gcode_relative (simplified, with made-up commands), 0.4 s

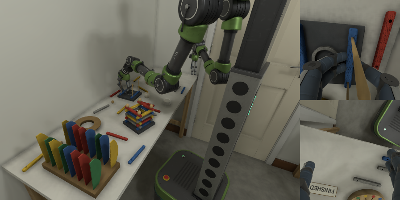R 345 -451 902, 0 0 -100, -54 84 0, 126, tips 0 -75 145, 12 75 147, -12 74 147. L 610 99 814, 0 0 -100, 97 24 0, 8, tips 0 13 145, 12 -12 146, -12 -12 146. Base. Camera -204 877 1381, 52 -70 -50, -78 -62 5

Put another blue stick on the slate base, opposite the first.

T1 G91 G1 X0.0 Y0.0 Z0.0 A0.0 B0.0 C0.0 S125.8
T2 G91 G1 X0.2 Y0.3 Z0.0 A0.0 B0.0 C0.0 S13.5
T2 M100 (thumb) 0.0 19.3 6.8
T2 M100 (index) 0.0 -18.3 6.6
T2 M100 (middle) 0.0 -17.9 6.5
